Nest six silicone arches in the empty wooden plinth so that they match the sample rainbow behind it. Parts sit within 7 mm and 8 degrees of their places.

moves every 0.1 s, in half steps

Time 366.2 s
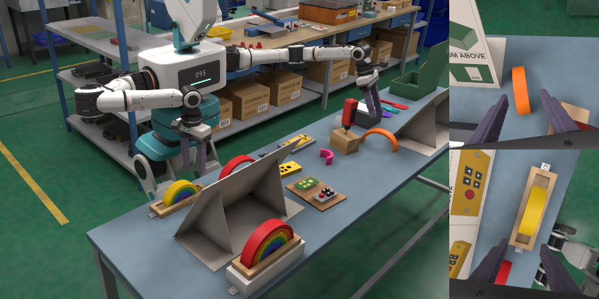C530 R476690543501600499422501563062e403618522 L662681634532591475440499420062e583635696

R499502498 L501500493
hold
hold
L499500503
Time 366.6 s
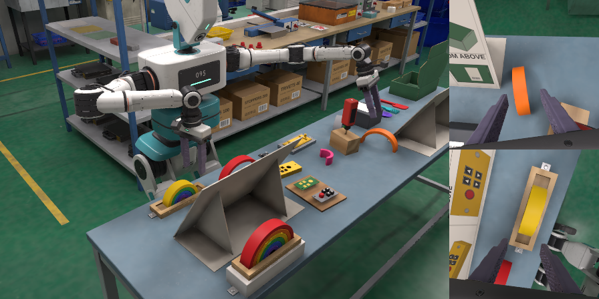C530 R476691543501600499423501563062e403619522 L662681633533591476440500420062e583635695

hold
hold
L500502500
L505516502
L512532505
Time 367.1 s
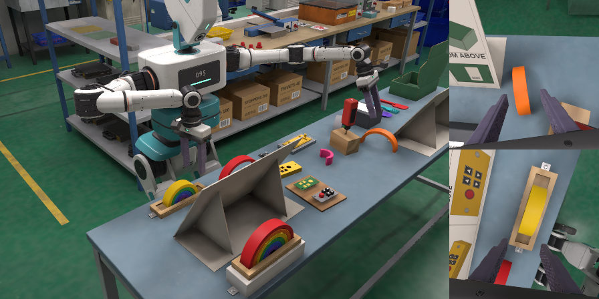C530 R476691543501600499423501563062e403619522 L662682633533591476440500420062e583635695

L512540507
L512536505
L505520502
L503506501
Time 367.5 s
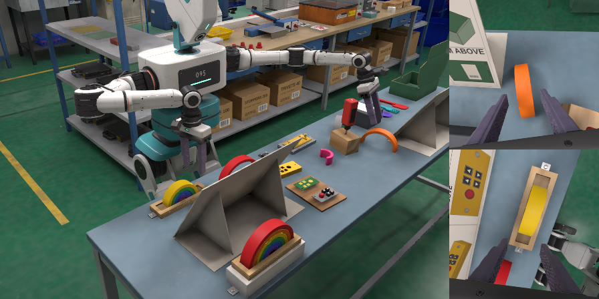C530 R476691543501600499423501563062e403619522 L665689634532591476440500420062e583638695

hold
hold
L498510501
L498522501
L500538500
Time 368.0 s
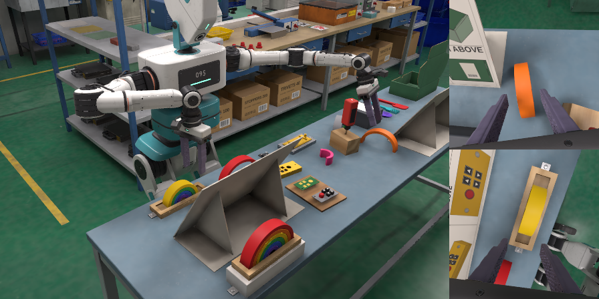C530 R476691543501600499423501563062e403619522 L664692634533591476440500420062e583638695

L500546500
L500544500
L498536501498500501460
L500522500498500501460
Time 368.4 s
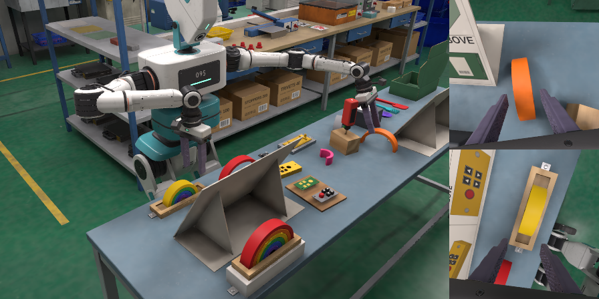C530 R476691543501600499423501563062e403619522 L664701634532591476440500420062e582641696

L501510502500500500460
L500504500
hold
L500500500500500500476
